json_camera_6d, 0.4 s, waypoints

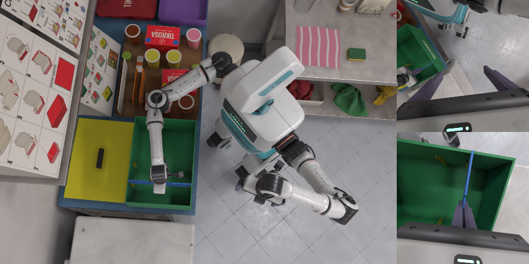R -163 236 1692, -3 29 96, -6 95 -29, 3. L 208 230 1338, -3 29 96, 92 38 -9, 128. Base. Camera 1836, 3 -29 -96
{"right": {"position": [-0.163, 0.236, 1.692], "rotation": [0.998, 0.068, 0.008, -0.063, 0.955, -0.291], "gripper": 0.003}, "left": {"position": [0.208, 0.230, 1.338], "rotation": [0.393, -0.877, 0.277, 0.919, 0.384, -0.089], "gripper": 0.128}, "base": [0.000, 0.000, 0.000]}

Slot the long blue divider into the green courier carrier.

{"right": {"position": [-0.164, 0.252, 1.745], "rotation": [0.998, 0.070, 0.008, -0.064, 0.954, -0.292], "gripper": 0.000}, "left": {"position": [0.208, 0.230, 1.338], "rotation": [0.393, -0.877, 0.277, 0.919, 0.384, -0.089], "gripper": 0.128}, "base": [0.000, 0.000, 0.000]}
